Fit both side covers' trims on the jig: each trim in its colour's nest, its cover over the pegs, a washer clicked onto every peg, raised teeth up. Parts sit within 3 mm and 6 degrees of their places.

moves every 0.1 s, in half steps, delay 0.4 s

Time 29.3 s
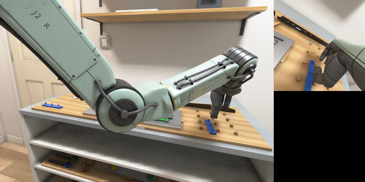C515 R575563392500599510554491584012t522534629i523578630m508553590r486548579e486533330

R493500493499538499500
R494500495499538499500
R494500495501536499500
R494500495501536499500
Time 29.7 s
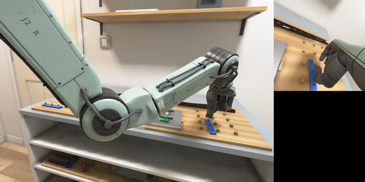C515 R574563390503599511573490568012t522534629i523578630m508553590r486548579e478537330

R495500493500538497500
R494500495499536499500
R494502495500536500500
R494500495500538500500
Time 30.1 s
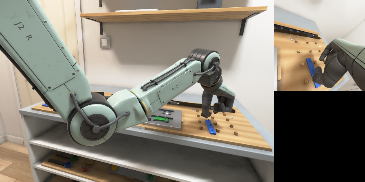C515 R573563389507599510589490544012t522534629i523578630m508553590r486548579e472540331

R494500495499538499500
R494502495500536497500
R491508492499536499500
R491514489499534499500
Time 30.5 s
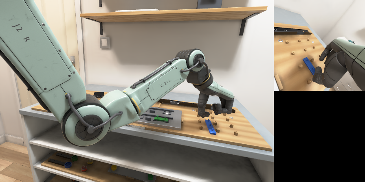C515 R572563387510599507599489513012t522534629i523579630m508553590r486548579e468541333

R492518488499532499500
R492518490500524500500
R493512493500516500500
R496506496
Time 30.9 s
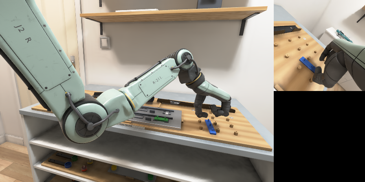C515 R570565385513599504599487489012t522534629i523579630m508553590r486548579e466541335

hold
hold
hold
R506508508
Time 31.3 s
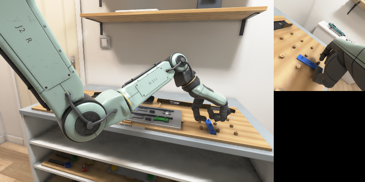C515 R569567384514599502596487477012t522534629i523579630m508553590r486548579e465541336

R514518518
R517524523499500501500
R517524520
R509524511
R502520504
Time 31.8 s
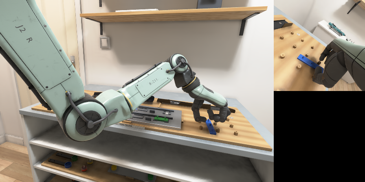C515 R570569385514599502596487477012t522534629i523579630m508553590r486548579e466541337

R499512501
hold
hold
Rt500502500i500498500
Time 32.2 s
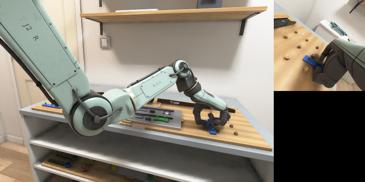C515 R572575388513599501596488477012t522534629i523579630m508553590r486548579e468539339

Rt500505500i501495500
hold
Ri501495500
Rt500499500i499500500
Rt500499499i500498499m500500499
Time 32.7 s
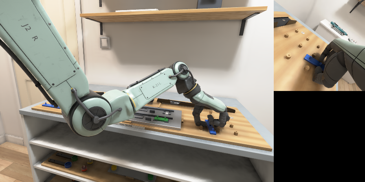C515 R572575389513599502596488477010t522536629i524577630m508553590r486548579e468540339

Rt500501498i500496498m500499496r500500497
Rt500503498i501495498r500500496
Rm500500496
Rm500500496r500500497
Rt501505499m500500496r500500497
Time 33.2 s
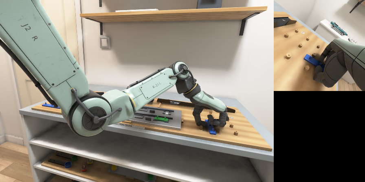C515 R572575389513599502596488477007t522537628i524573630m508553589r486548579e468540339

Rm500500496r500500497
R500496500m500500496r500501497
R501482499m500500496r500501497
R499464501
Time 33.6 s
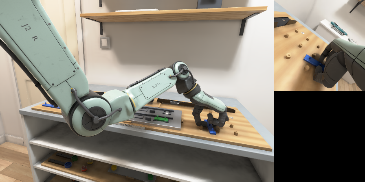C515 R572575389513599502596488477007t522537629i524573630m508552583r486548574e468540339

R485448508500492500500t500504498m500501497r500501497
R468446514500480500500
R453466522500472500500
R442488528500466500500m500501499r500502499
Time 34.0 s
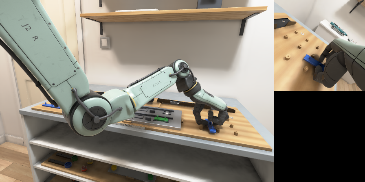C515 R572571389513599502596488477006t523537629i524573630m508552579r486549570e468539339

R438500530501464501500
R439500531501464501500
R439500531499464501500
R438502530499462501500
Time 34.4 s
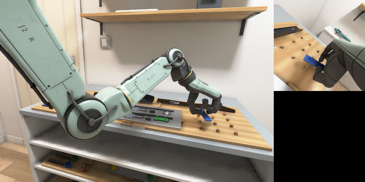C515 R563563393513599504599487496007t522537629i524573630m508553576r486551568e463542337

R439502529501462501500
R441500530501464501500
R441500530501464501500
R439502531501464501500
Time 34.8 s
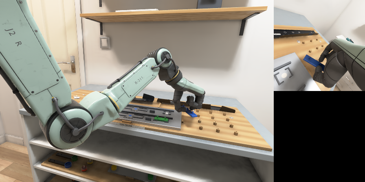C515 R549564400511599507596488524007t522537629i524573630m508554576r486552568e456545332

R439500531501464501500
R439500531501464501500
R441500530501462501500
R441500530499462501500
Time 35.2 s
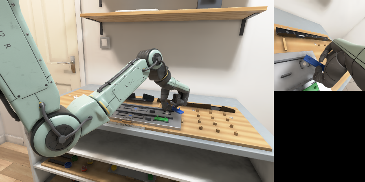C515 R534564408508599510584488552007t522537629i524573630m508554576r486552568e450547329

R441500530499464501500
R439500531501464501500
R439500531501464501500
R441502530500464503500
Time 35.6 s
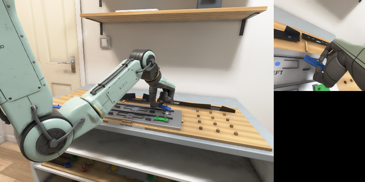C515 R522564414505599512569488572007t522537629i524573630m508554576r486552568e447548327

R445510528500466503500
R452518527501470501500
R463522520501476501500
R475522513501484501500
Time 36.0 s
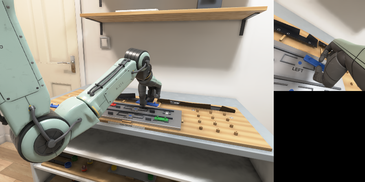C515 R506564422501599513543488589007t522537629i524573630m508554576r486552568e446548327

R489514506
R496506502
hold
hold
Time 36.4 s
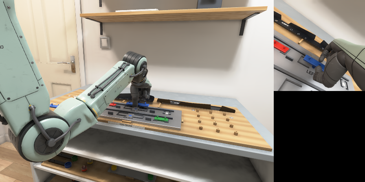C515 R499569426499599513529488595007t522537629i524573630m508554576r486552568e445548327

R501502499508502497500
R503508497517502493500
R501510496514502494500
R500508497508502497500
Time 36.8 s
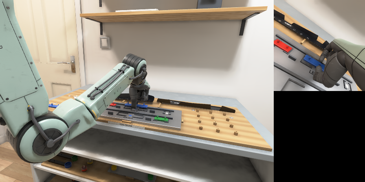C515 R499569426498599513529488595007t522537629i524573630m508554576r486552568e445548327

R496508499504500498500
R494506497500500500500
R496504499494500503500
R497504500489500506500
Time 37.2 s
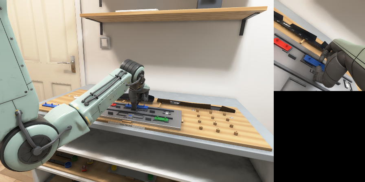C515 R499571426503597523530477593007t522537629i524573630m508554576r486552568e441549321

R500504500489500506500
R501504501493500505500
hold
hold
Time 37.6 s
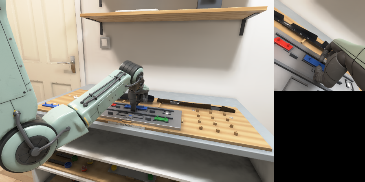C515 R498572426500598518530483594007t522538629i524574631m508554576r486552568e442549323

Ri501497499
Rt500501500i500499500
Rt500499500i500501500
hold
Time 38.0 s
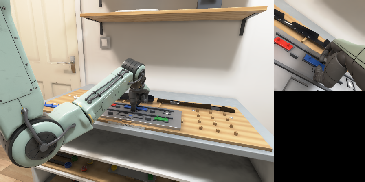C515 R498572426498599516530485594007t522538629i524574631m508554576r486552568e443549324

Rt500498500i500501500
Rt500498500i500502500
Rt500496501i499503500
Rt500495501
